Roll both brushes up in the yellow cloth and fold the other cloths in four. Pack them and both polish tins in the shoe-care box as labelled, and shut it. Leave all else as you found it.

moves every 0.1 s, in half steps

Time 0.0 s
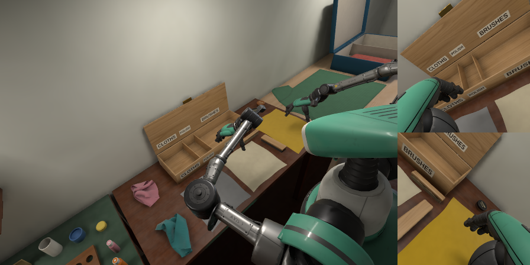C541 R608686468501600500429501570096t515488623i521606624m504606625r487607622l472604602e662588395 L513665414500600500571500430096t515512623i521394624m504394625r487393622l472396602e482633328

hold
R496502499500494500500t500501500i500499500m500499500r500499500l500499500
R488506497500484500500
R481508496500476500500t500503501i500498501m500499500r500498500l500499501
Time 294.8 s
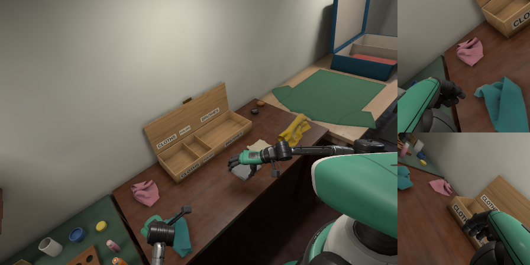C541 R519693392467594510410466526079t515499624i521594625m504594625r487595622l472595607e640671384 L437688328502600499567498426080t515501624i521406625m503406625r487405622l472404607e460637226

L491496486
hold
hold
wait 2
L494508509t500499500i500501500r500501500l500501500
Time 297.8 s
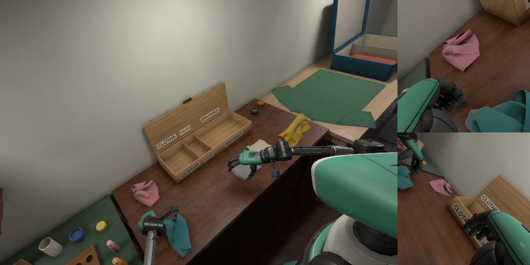C541 R519693392467594510410466526079t515499624i521594625m504594625r487595622l472595607e640671384 L419718350499600502562502422061t515491625i521415625m504415625r487414622l472412609e454644252

L504518499
hold
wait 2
Li500501500l501501500
hold
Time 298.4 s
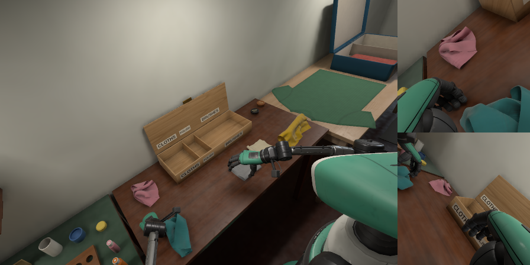C541 R519693393467594510410466526079t515499624i521594625m504594625r487595622l472595607e640671384 L420720350499600502562502422061t515491625i521415625m504415625r487414622l473413609e454645252

Lr500502500l500503500
Lt501494500i500503500m500502500l500502500
Lt500499500i500502500r500502500
Lt500496500i500503500
Lt501490499i500506500m500504500r500504500l500503500
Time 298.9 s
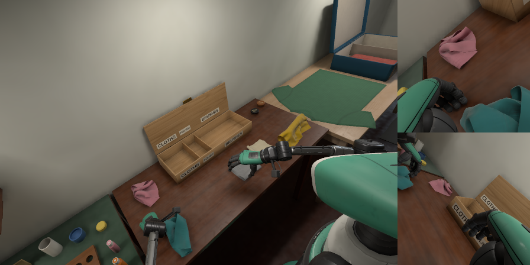C541 R519693392467594510410466526079t515499624i521594625m504594625r487595622l472595607e640671384 L420720350499600502562502422055t515488625i521418625m504417625r488416622l473415609e454645252

Lt500501500i500501500m500501500
Lt500493499i500505499m500504499
Lt499503500i500499500m500501500
Lt500501500i500500501m500501500r500504500l500504500
Lt500496500i500503500m500502500
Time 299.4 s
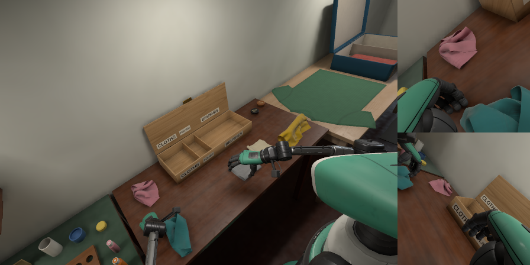C541 R519693392467594510410466526079t515499624i521594625m504594625r487595622l472595607e640671384 L420720350499600502562502422049t515484624i521421625m504420625r488421622l473419609e454645252

Lt500498500i500502500r500502500l500501500
Lt500495500i500503500r500501500l500501500
Lt501489498i500506499m500504499
Lt500501500i500501500m500502500l500501500
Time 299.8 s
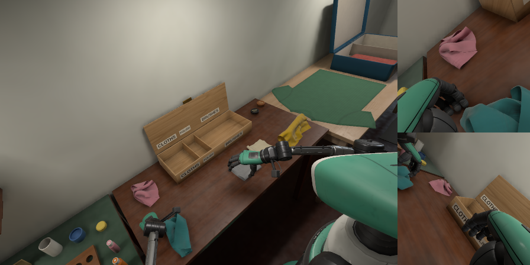C541 R519693392467594510410466526079t515499624i521594625m504594625r487595622l472595607e640671384 L420720350499600502562502422040t515479624i521425625m504423625r488423622l472421609e454645252

Lt500499500i500503500m500504500r500504500l500504500
Lt499503501i500499501m500499501r500505500l500505500
Lt500492499i500504499m500501500r500506500l500505500
Lt500499500i500501500m500502500r500501500l500501500
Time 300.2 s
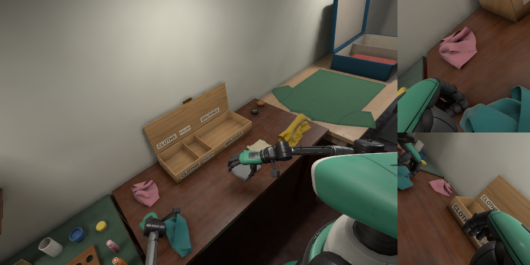C541 R519693392467594510410466526079t515499624i521594625m504594625r487595622l472595607e640671384 L420720350499600502562502422037t515477624i521427625m504425625r488428622l472426609e454645252

Lt500497500i500505500m500505500r500504500l500504500
Ll500503500
Lm500505500
Lt500496499i500503499m500501499r500504500l500504500
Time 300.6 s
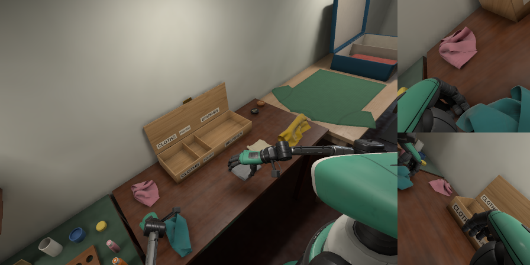C541 R519693392467594510410466526079t515499624i521594625m504594625r487595622l472595607e640671384 L420720350499600502562502422029t515475624i521432626m504430625r488432622l472429609e454645252

Lt501487497i500507498m500503499r500504500l500504500
Lt501482495i500509498m500504499l500504500
Lt502483495i500508498
Lt501488496i500507498m500504499r500502500l500502500
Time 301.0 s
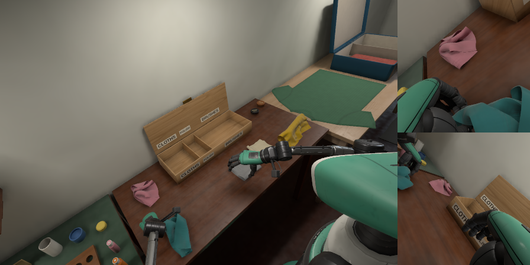C541 R519693392467594510410466526079t515499624i521594625m504594625r487595622l472595607e640671384 L420720350499600502562502422006t516459620i521440623m504434624r488436622l472434609e454645252

Li500505499m500504499r500503500l500503500
Lt500496499i500504499r500503500l500503500
Lt500495499i500505499m500503500r500503500l500503500
Lm500502500r500503500l500503500
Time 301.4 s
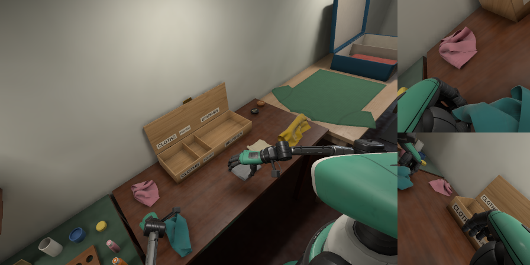C541 R519693392467594510410466526079t515499624i521594625m504594625r487595622l472595607e640671384 L420720350499600502562502422001t517455619i521442623m504438623r488439622l472437609e454645252

Lt500494498i499506498m500503500
Lt500494498i499507498r500502500l501502500
Li499508498m500503500r500502500
Lt501493498l500502500
Lt501492497i500509497m500503499r500502500
Li500509497r500502500l500502500
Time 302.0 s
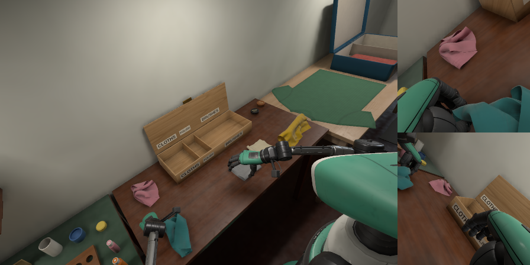C541 R519693392467594510410466526079t515499624i521594625m504594625r487595622l472595607e640671384 L420720350499600502562502422000t516455620i521442624m504441624r488443622l472441609e454645252

Lt501491497i500510497
hold
Lm500503500r500501500l500501500
Lt501490496i499511496r500501500l500502500
hold
Lm500503499r500501500
Rr500499500 L500496500m500503499r500501500
R503496503501500504500 L502486500502500500500
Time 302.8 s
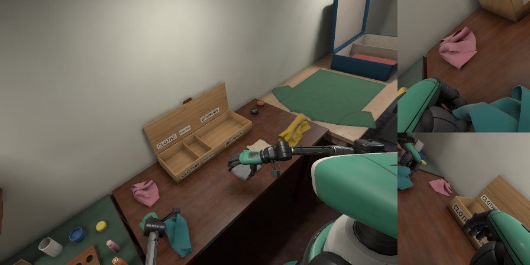C541 R519693392467594510410466526079t515499624i521594625m504594625r487595622l472595607e640671384 L420720350499600502562502422000t516455621i521441625m504442624r488445622l472444609e454645252

R507494504503500507500t500501500i500499500 L506474501503500503500r500501500
R511494505502498509500 L508462502505500505500
R513494507502498511500t500503500m500499500r500499500l500499500 L509456504507500506500i500512496
R512492509503498513500t500501500i500499500 L511448505509500506500
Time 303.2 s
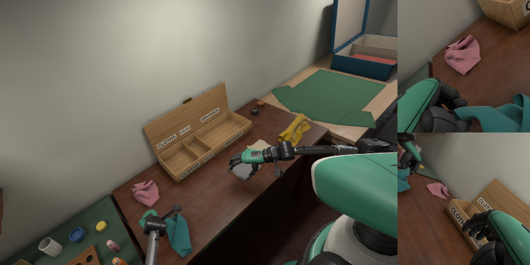C541 R521692394462592511412460525078t515500624i521593625m504594625r487594622l472595607e644669383 L421713351496600505562506422000t516455621i521442625m504442624r488446622l472444609e454644249

R514494509503498513500t500502500r500498500l500499500 L513444505509500506500
R515492507503498513500t500501500i500499500m500499500 L513442505510500509500t501489495m500503498l500501500
R516492510505498513500t500502500l500499501 L515442506510500509500
R516492510505498513500t500501500i500498500m500498500 L517442506510500509500
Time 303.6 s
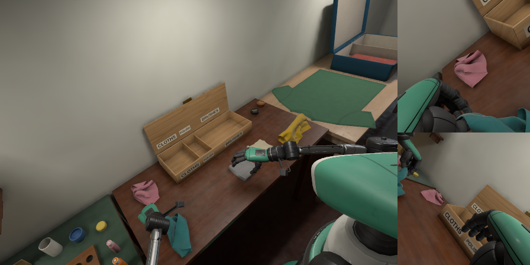C541 R523690396453587513416451523075t515502624i521592625m504593625r487592622l472594607e651666381 L424702352491599512562515423000t517455621i522442625m504443624r488446622l472445609e455642245

R516492512505496515500t500502500i500499500m501500500r500498500 L517440508510500509500m501503499
R516490512504496517500t500501500i500498500m500498500 L520444511512502509500
R518490512504496517500t500502500i500499500m501500500l501498501 L526444514512502509500e501486486
R518490510505498515500t500501500i500498500m500498500 L535442518514504509500e501486494
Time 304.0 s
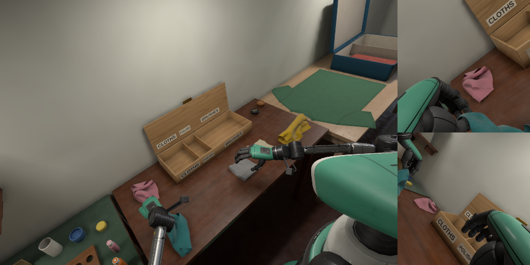C541 R526688398443581514421441519072t515504624i521591625m504591625r487591622l472593608e657662379 L428690354484597520560525424000t517455621i522442625m505443624r488446622l472445609e455640242

R518490512503498515500t500502500i500498500m500497500r500498500 L542440524516506512500
R518490512504498517500t500506500i500497500m500498500 L549438530518510512500
R518494512504496517500t500502500m500497500r500498500l500499500 L554440533518512512500
R518492510504496517500 L557436538520512513500
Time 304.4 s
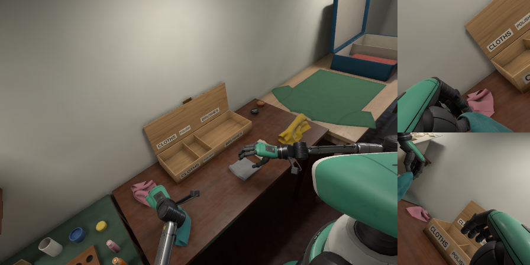C541 R529686400435574515427433516066t515507624i521588625m504589625r487589622l473591608e661661375 L435679360479593531554537424000t517455621i522442625m505443624r488446622l472445609e455638241

R518490512502496517500t500499500m499500500r500498500l500498501 L561436540520512513500
R516492512503498515500i500499500m500499500r500499500 L564436543522514511500
R516492512505498515500t500501500r500498500 L566438544522516511500e496494526
R516492510503498515500i500499500m500498500r500499500 L564440543522516511500e496492528
